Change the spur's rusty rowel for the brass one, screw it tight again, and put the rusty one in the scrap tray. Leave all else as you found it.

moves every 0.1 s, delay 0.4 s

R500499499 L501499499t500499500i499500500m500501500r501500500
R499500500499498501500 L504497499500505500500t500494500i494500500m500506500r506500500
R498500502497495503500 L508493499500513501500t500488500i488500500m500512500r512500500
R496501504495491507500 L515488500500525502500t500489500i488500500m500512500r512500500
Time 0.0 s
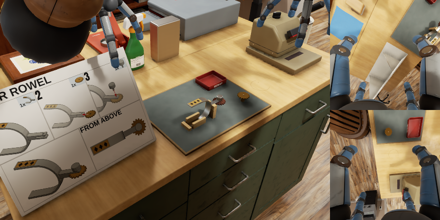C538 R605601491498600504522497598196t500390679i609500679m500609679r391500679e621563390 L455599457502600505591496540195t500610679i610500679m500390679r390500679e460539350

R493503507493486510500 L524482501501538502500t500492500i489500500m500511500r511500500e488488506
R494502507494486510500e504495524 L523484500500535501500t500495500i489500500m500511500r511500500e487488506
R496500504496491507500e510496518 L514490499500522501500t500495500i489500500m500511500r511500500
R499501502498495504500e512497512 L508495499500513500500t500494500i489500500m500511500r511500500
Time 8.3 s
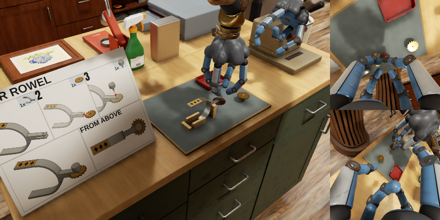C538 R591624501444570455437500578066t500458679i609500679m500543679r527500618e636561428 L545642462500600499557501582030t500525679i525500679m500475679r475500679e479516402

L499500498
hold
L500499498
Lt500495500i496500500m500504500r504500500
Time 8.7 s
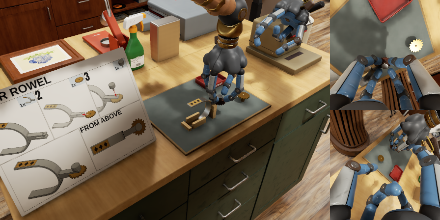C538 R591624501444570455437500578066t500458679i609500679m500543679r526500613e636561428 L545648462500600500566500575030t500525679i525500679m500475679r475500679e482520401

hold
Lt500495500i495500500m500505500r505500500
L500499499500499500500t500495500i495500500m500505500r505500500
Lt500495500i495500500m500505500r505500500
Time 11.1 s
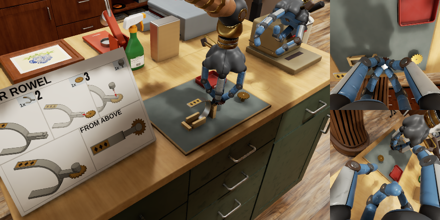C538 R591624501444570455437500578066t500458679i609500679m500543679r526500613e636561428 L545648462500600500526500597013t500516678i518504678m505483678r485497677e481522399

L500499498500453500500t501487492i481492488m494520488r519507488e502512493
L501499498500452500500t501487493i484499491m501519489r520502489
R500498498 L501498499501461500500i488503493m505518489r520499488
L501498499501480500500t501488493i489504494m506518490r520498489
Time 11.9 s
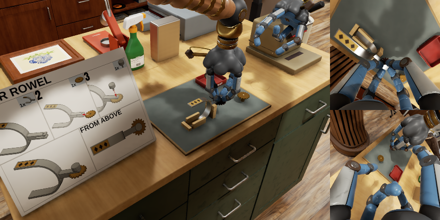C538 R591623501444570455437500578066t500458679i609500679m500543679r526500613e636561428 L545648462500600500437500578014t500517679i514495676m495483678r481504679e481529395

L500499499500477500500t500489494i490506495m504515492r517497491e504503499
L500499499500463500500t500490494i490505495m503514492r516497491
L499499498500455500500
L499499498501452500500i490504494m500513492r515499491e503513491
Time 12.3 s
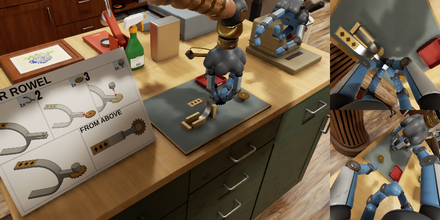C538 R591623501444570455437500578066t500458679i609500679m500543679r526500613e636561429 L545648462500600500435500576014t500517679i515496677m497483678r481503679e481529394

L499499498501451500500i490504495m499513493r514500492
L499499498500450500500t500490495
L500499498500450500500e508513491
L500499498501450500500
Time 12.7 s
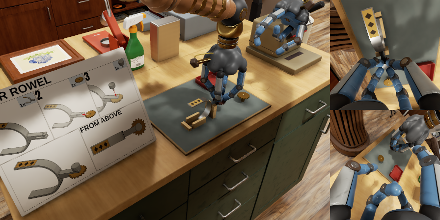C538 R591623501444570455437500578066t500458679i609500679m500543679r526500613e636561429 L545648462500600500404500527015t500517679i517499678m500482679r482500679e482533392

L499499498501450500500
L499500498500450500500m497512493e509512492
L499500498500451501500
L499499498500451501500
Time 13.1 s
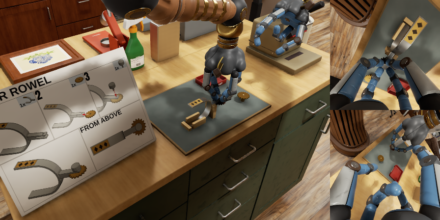C538 R591623501444570455437500578066t500458679i609500679m500543679r526500613e636561428 L545648462500600500412500452015t500517679i517499678m501482679r482500678e483539387

L500499498501450500500e510513491
L500499498501450501500
L500499498501451501500
L500499498501451500500e513510493
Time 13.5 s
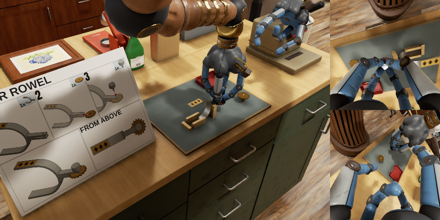C538 R591623501444570455437500578066t500458679i609500679m500543679r526500613e636561429 L545648462500600499470499405015t500517679i517500678m501482678r482500678e486545382

L500499498500450500500
L500499499500450501500t500489494i490503496m496512494
L500499498501450501500e513508495
L500499498501451501500i491503495
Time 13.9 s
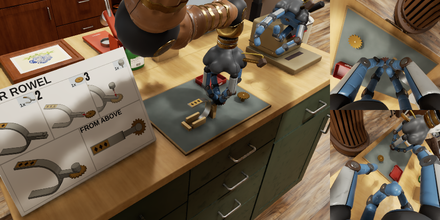C538 R591623501444570455437500578066t500458679i609500679m500543679r526500613e636561429 L545648462500600500545500411015t500517679i517500678m501482678r482500678e491551376

L499499498500451500500r514501493
L499499498500450500500e512506496
L500499498501450501500
L500499499501451501500
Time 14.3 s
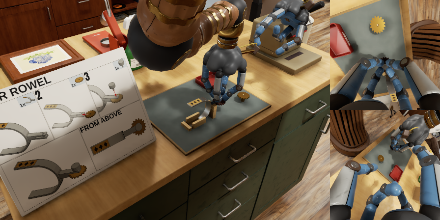C538 R591623501444570455437500578066t500458679i609500679m500543679r526500613e636561429 L545648462500600500595500468015t500517679i517500678m500482679r482500678e496556372

L500499498500451501500e512503499
L500500498500460500500
L500499499500480500500
hold
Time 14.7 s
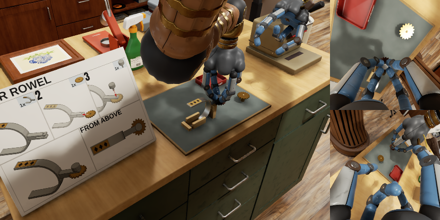C538 R591623501444570455437500578066t500458679i609500679m500543679r526500613e636561429 L545648462500600500590500543015t500517679i517500678m500482679r482500679e501560368

hold
Lt500491495i493503497m497509495r511501494
L500499498501502500500t500497498i497501499m499504498r504500498
L500499498501508500500t500501500i501500500m500499500r499500500
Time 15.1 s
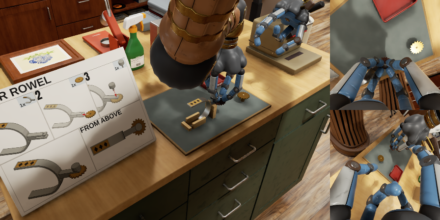C538 R591623501444570455437500578066t500458679i609500679m500543679r526500613e636561429 L545648462500600499561500579015t500517679i517500678m500482679r482500679e505561366

L500500498500516500500t500501500m500499500r499500500
L499500499500530500500t500501500i502500500m500498500r498500500
L499499499500544500500t500502500i502501500m500498500r498500500e488492511
L499499499500550500500t500503500i503501500m500497500r497500500
L499499498500550500500i502500500
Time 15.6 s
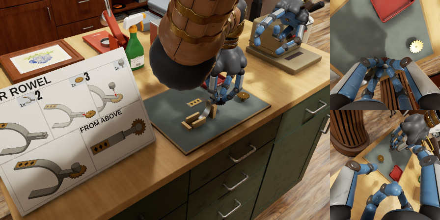C538 R591623501444570455437500578066t500458679i609500679m500543679r526500613e636561429 L545648462500600500565500576017t500519679i518500678m500481679r481500679e505562366

L500499498499550500500t500502500i501500500e488489512
L499498498499551500500
L499498499500551499500e487487513
L499499498500550499500
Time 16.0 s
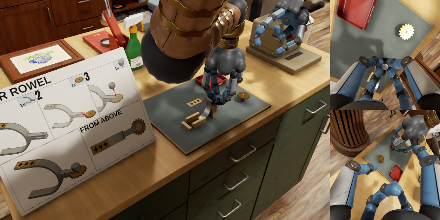C538 R591623501444570455437500578066t500458679i609500679m500543679r526500613e636561429 L545648462499600500597501525022t500521679i521500678m500479679r479500679e501559369

L499499499500550500500i501500501
L499499499499551500500e489486516
L499499499499551500500
L499499499499550499500e490484515
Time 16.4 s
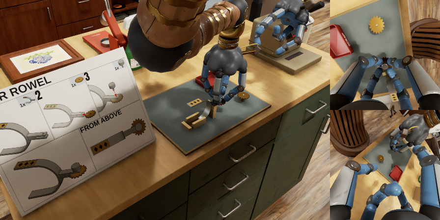C538 R591623501444569455437500578066t500458679i609500679m500543679r526500613e636561429 L545648462499600500586501449026t500523679i522500678m500477679r478500679e495555372

L500499498499550499500
L499498499500551500500
L500498498500551500500e493484515
L500498498500550500500
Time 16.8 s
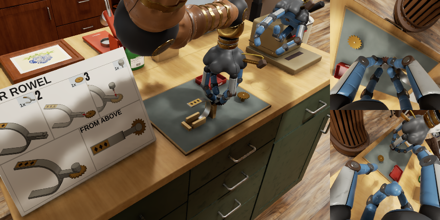C538 R591623501444570455437500578066t500458679i609500679m500543679r526500613e636561429 L545648462499600500524500403026t500523679i523500679m500477679r478500679e490551377

L499499499499550499500
L499499499499551500500e497483516
L500499499500550500500
L500499499500549499500
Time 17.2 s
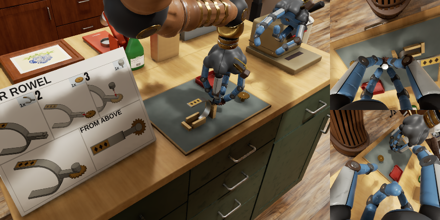C538 R591623501444570455437500578066t500458679i609500679m500543679r526500613e636561429 L545648462499600500448500414026t500523679i523500679m500477679r478500679e485544382

L500499498499549500500e499484513
L500498498500549500500
L500498498500548500500
L499499498499548500500e502486512
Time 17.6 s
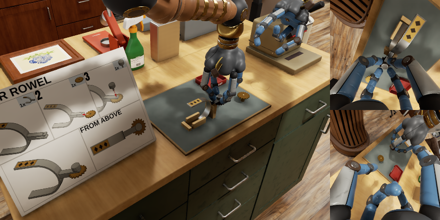C538 R591623501444570455437500578066t500458679i609500679m500543679r526500613e636561429 L545648462499600500403499475026t500523679i523500679m500477679r478500679e483538388

L499499499500548500500e503483514
L499498499500548499500e502482514
L500499498500548499500
L499499498500548500500e504488511
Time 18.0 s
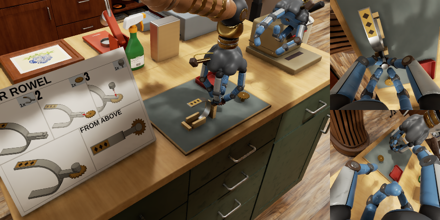C538 R591623501444570455437500578066t500458679i609500679m500543679r526500613e636561428 L545648462499600500413499549026t500523679i523500679m500477679r478500679e481532393

L500499498500548500500
L500498499500548500500
L500499498500548500500e506489509
L499499499500545500500e509480515
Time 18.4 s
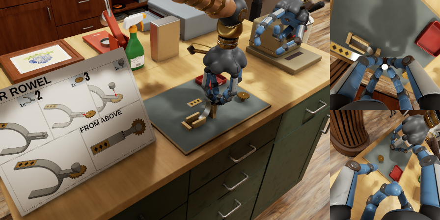C538 R591623501444570455437500578066t500458679i609500679m500543679r526500613e636561429 L545648462500600500469500595026t500523679i523500679m500477679r478500679e481524398

L499499499500530500500
hold
hold
hold
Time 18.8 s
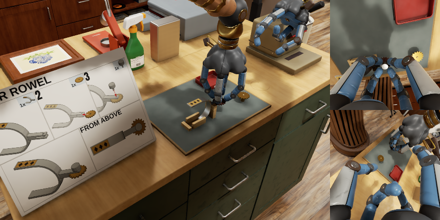C538 R591623501444570455437500578066t500458679i609500679m500543679r526500613e636561428 L545648462500600500542500591026t500523679i523500679m500477679r478500679e482519402

L499499498500500500500
hold
Lt500495500i494500500m500505500r505500500
Lt500494500
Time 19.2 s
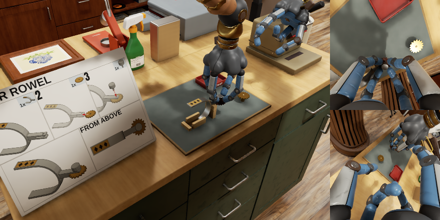C538 R591623501444570455437500578066t500458679i609500679m500543679r526500613e636561428 L545648462500600500565500576026t500523679i523500679m500477679r478500679e484515404

L500499498500499500500t500494499i493500499m500506499r506500499
Lt500499499i493500499m500506499r501500499
L500499498500499500500t500496498i494500497m500506497r506500497
L500499498500498500500t500491496i489500494m500511494r512500494
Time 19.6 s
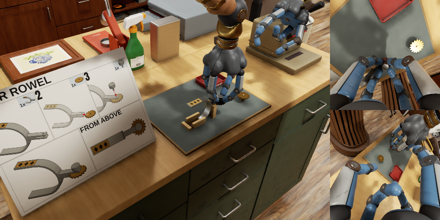C538 R591623501444570455437500578066t500458679i609500679m500543679r526500613e636561428 L545648462500600500565500576024t500522679i522500680m500478679r478500679e484515404

L500499499500496500500t500490495i488499492m500512493r514500493
L500498499500490500500e503500501
L500498498500481500500m499512493e499508495
L500499498500466500500i487500493r513501493e495530480
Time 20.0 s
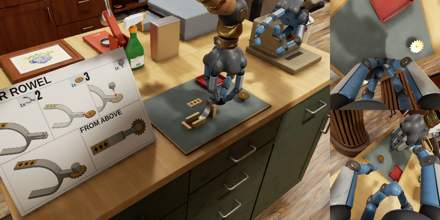C538 R591623501444570455437500578066t500458679i609500679m500543679r526500613e636561428 L545648462499600500564500577017t500519679i517500680m500482680r480500679e484515404

L500499498501454500500t500490495i485500492m498515492r515501492e496543470
L499499497501450500500t500489494i483499491m498517491r517501491
L499499498501450500500
L500500499500450500500
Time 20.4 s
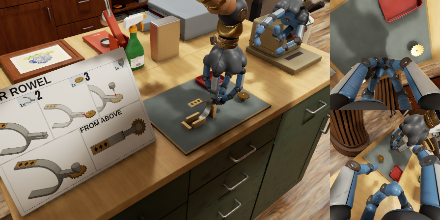C538 R591623501444570455437500578066t500458679i609500679m500543679r526500613e636561428 L545648462499600500550501587015t500517679i517500679m501482679r482500679e483517404

L500500499500450500500i483499490
L500499498500450501500e505512492
L500498498500450501500
L500499498501451501500
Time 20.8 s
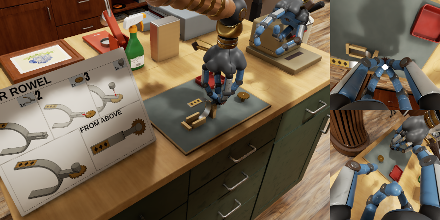C538 R591623501444570455437500578066t500458679i609500679m500543679r526500613e636561428 L545648462500600500479500598015t500517679i517500679m501482679r482500679e481530393

L500499498501451500500
L500499498500450500500e508512492
L499499498500450500500
L499499499500450501500
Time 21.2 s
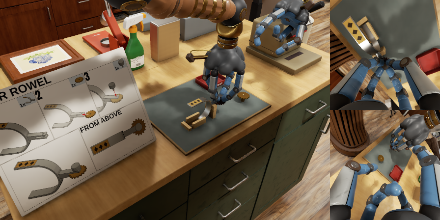C538 R591623501444570455437500578066t500458679i609500679m500543679r526500613e636561429 L545648462500600499416500555015t500517679i517500679m501483679r482500679e483537389

L500499498500450501500r517502491e511511492
L500499498501450500500
L500499498501449500500
L499499498500448500500e513511493
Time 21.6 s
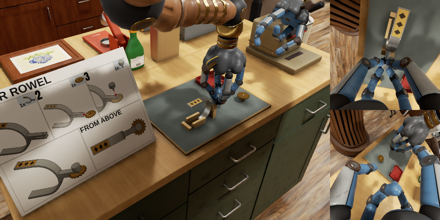C538 R591623501444570455437500578066t500458679i609500679m500543679r526500613e636561428 L545648462500600500402500481015t500517679i517500679m501483679r482500679e485543383

L499499498500448501500
L500499499500448501500m497516491
L500499499501448500500e513509493
L500498498501448500500
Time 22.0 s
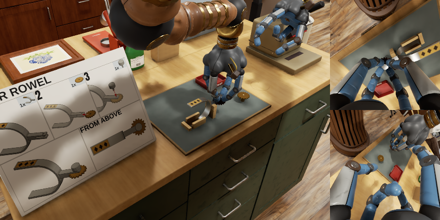C538 R591623501444570455437500578066t500458679i609500679m500543679r526500613e636561429 L545648462500600500444500417015t500517679i517500679m501483679r482500679e489550377

L500498498501448501500
L500499498500448501500
L500499498500449500500e511505497
L500499499501451500500
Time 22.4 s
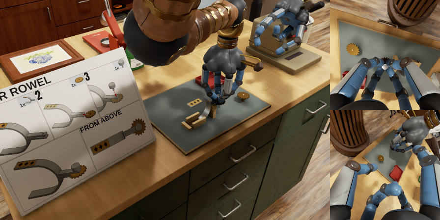C538 R591623501444570455437500578066t500458679i609500679m500543679r526500613e636561429 L545648462500600499522499402015t500517679i517500679m501483679r482500679e495555373

L500499498501451500500
L500499498501450501500
L500499498500450501500e511502499
L500498498500451500500
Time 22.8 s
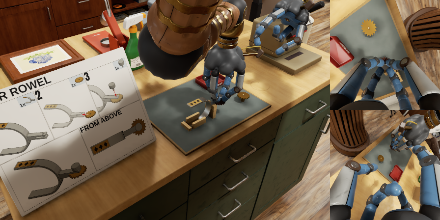C538 R591623501444570455437500578066t500458679i609500679m500543679r526500613e636561429 L545648462500600499585500448015t500517679i517500679m500483679r482500679e500559369

L500498498501451500500
L500499498501457501500
L500499498500476501500
L500499498500493500500
